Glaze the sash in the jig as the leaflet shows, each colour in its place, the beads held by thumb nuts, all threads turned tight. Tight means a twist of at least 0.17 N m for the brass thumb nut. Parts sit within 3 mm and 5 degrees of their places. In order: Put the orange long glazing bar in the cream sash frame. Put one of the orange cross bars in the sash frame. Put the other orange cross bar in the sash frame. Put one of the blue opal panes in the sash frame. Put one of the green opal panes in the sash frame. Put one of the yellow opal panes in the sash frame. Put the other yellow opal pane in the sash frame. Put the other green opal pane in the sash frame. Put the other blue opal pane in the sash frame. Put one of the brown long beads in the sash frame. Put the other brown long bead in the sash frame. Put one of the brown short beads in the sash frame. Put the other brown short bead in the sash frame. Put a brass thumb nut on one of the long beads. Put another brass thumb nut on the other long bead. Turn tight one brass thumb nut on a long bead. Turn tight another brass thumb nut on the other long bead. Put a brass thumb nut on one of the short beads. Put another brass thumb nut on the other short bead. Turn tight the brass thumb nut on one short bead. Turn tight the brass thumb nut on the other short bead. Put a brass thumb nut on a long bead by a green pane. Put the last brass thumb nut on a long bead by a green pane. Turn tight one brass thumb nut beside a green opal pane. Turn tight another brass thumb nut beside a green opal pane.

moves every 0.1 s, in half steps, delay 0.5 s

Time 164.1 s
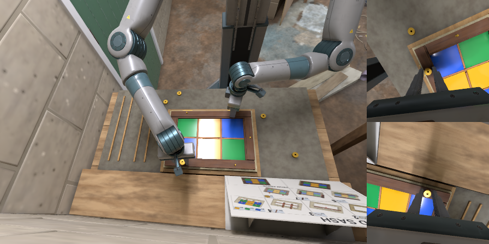C561 R468702306500600500400500492031e437605381 L529702363499600501470500404031e612641382

R499498502500658500500 L504498501500662500500
R499498502500658500500 L502498501500662500500
R499498502500658500500 L502498501498660499500
R499498502500658500500 L502498501498662499500e486426441
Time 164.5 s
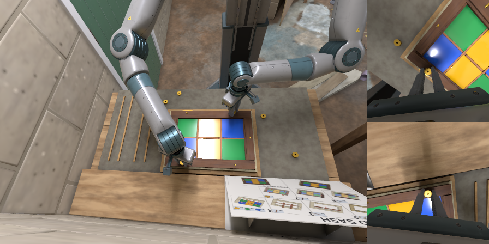C561 R469702306500600500414500551023e438607381 L529702363500600500421500439022e613636375

R499498502500658500500 L502498501500662500500
R499498502502658501500 L502498501500662500500
R499498502502658501500e523522502 L502498501500660500500
R501498503502658501500 L502498501500660500500
